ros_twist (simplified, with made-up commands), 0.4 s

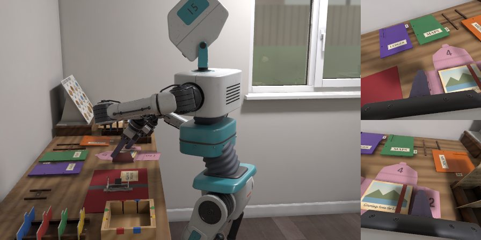R 559 -144 18, 62 27 -74, 40 -92 0, 0. L 486 80 44, 55 20 -81, 34 -94 -1, 0. Base. Camera -606 1556 602, 44 -87 -21, -89 -45 0

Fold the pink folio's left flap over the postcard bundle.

right_twist: {linear: {x: 0.000, y: 0.000, z: 0.000}, angular: {x: 0.00, y: 0.00, z: 0.00}}
right_gripper: {position: 0.000}
left_twist: {linear: {x: 0.026, y: -0.059, z: 0.037}, angular: {x: -0.06, y: 0.15, z: 0.02}}
left_gripper: {position: 0.000}
cmd_vel: {linear: {x: 0.000, y: 0.000}, angular: {z: 0.000}}
